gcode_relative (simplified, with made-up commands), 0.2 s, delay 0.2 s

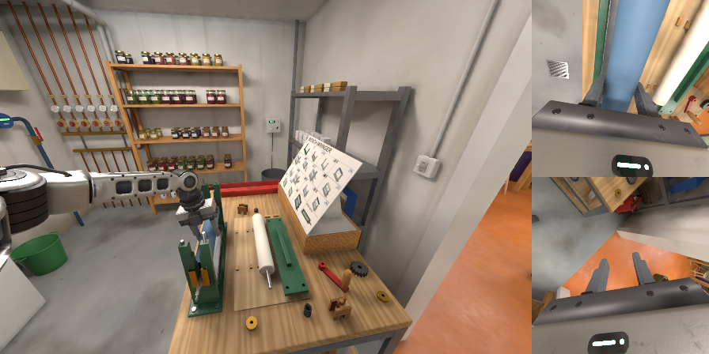R 338 -339 329, 49 0 -87, 87 3 49, 42. L 514 342 118, 9 -18 -98, 42 -88 20, 50. Base. Head 17 25. Camera 129 27 540, 87 26 -42, 28 -96 0

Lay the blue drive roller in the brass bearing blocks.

T2 G91 G1 X-0.3 Y-0.3 Z-1.5 A0.0 B0.0 C0.0 S61.1
